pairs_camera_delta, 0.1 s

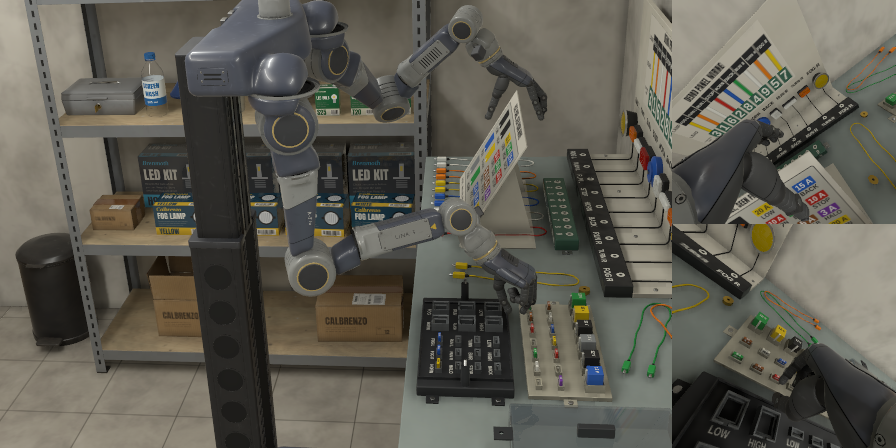R 363 169 1875, 7 90 43, 97 3 -22, 5, tips 15 32 124, 15 61 125, 7 44 74, -10 41 66, -22 39 60. L 410 -251 2129, 5 90 43, -99 -1 14, 96, tips 15 12 123, 21 -106 124, 4 -106 125, -13 -107 122, -28 -104 102. Base. Camera 1035, -5 -90 -43

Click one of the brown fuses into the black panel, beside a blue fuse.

R: position x=+29 y=-5 z=+25 rotation rx=-0.1 ry=-1.1 rz=+0.1 grip=+1 thumb thumb_x=+0 thumb_y=+0 thumb_z=+0 index index_x=+0 index_y=+0 index_z=+0 middle middle_x=+0 middle_y=+0 middle_z=+0 ring ring_x=+0 ring_y=+0 ring_z=-1 little little_x=+1 little_y=+0 little_z=-1 | L: position x=+0 y=+0 z=+0 | base forward=+0 left=+0 turn_left=+0.0
